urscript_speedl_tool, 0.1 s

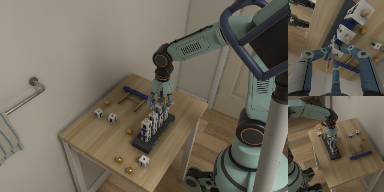R 89 723 768, -1 100 1, -84 -1 54, 34, tips 0 -23 147, 23 13 147, -22 12 147. Base. Camera 880, 2 66 75, 100 -3 0

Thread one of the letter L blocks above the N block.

speedl(in_tool([0.000, 0.000, 0.000, 0.00, 0.00, 0.00]), a=5)
rq_move(190)
set_thumb([0.000, -0.022, 0.002])
set_index([0.021, 0.011, 0.000])
set_middle([-0.022, 0.015, 0.001])
set_base([0.000, 0.000, 0.00])
